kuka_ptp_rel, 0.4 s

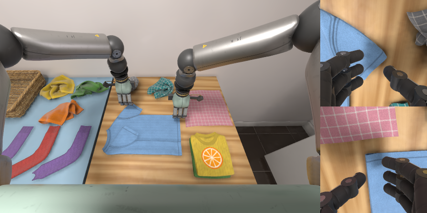R joints 108 18 -125 104 -58 10 -6, 500 -93 877, 0 0 -100, -100 1 0, 25, tips 0 -21 143, 23 21 146, 0 22 146, -23 22 146. L joints 102 26 -120 87 -67 12 -29, 579 178 878, -1 1 -100, 100 0 -1, 29, tips 0 24 145, 23 -23 146, 0 -23 147, -23 -22 146. Torso joints 727. Base. Head 0 54. Camera 129 1 1443, 58 0 -82, 0 -100 0

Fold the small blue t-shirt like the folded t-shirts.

R: PTP_REL {A1 -4.28, A2 -1.47, A3 -2.67, A4 -2.27, A5 3.25, A6 -3.42, A7 -0.70}
R: GRIP(29.9)
R: SET_middle({middle_x 0.0, middle_y -0.9, middle_z -0.1})
R: SET_ring({ring_x 0.0, ring_y -1.1, ring_z -0.1})
L: PTP_REL {A1 -4.76, A2 -1.62, A3 -1.19, A4 -3.29, A5 3.28, A6 -2.50, A7 -0.87}
L: GRIP(29.5)
L: SET_ring({ring_x 0.0, ring_y -1.8, ring_z 0.0})
